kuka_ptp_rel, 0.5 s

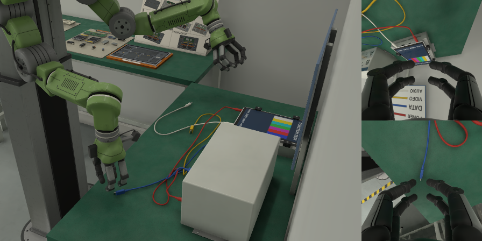R joints 18 -33 58 71 40 -119 53, 385 -299 61, 0 0 -100, 85 -52 0, 20, tips 18 -18 146, 18 17 146, -18 18 147, -18 -18 146. L joints 29 -24 55 79 61 -97 -108, 542 301 192, 62 -25 -74, 37 93 0, 27, tips 18 21 134, 18 -21 134, -18 -21 134, -18 22 134. Torso joints 827. Base. Camera 859 -959 769, -32 78 -54, 91 40 3

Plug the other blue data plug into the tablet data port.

R: GRIP(19.8)
L: GRIP(126.1)
L: SET_thumb({thumb_x -0.1, thumb_y 42.3, thumb_z 5.1})
L: SET_index({index_x 0.0, index_y -42.7, index_z 4.7})
L: SET_middle({middle_x 0.0, middle_y -42.6, middle_z 4.9})
L: SET_ring({ring_x 0.0, ring_y 42.6, ring_z 4.9})
